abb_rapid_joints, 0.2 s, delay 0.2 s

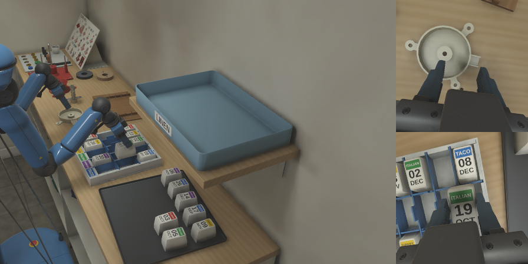R joints -10 9 122 -5 -106 9, 531 -161 146, 44 -2 -90, -3 -100 0, 45. L joints 30 -7 135 12 -108 -25, 398 349 112, 39 0 -92, 0 -100 0, 55. Torso joints 712. Base. Camera 21 -1544 1141, 45 71 -54, 86 -51 6
T_ROB_R: MoveAbsJ [-9.5,9.4,122.1,-5.4,-106.0,8.7], vmax, fine, tool0;
T_ROB_R: g_MoveTo 45.0;
T_ROB_L: MoveAbsJ [30.2,-6.8,134.8,11.9,-107.6,-24.5], vmax, fine, tool0;
T_ROB_L: g_MoveTo 54.9;
Set_torso [711.6];
Set_base [0.0,0.0,0.0];

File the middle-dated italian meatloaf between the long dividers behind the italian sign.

T_ROB_R: MoveAbsJ [-22.5,12.5,117.4,-10.4,-105.7,18.3], vmax, fine, tool0;
T_ROB_R: g_MoveTo 42.8;
T_ROB_L: MoveAbsJ [30.2,-6.9,134.9,11.9,-107.6,-24.5], vmax, fine, tool0;
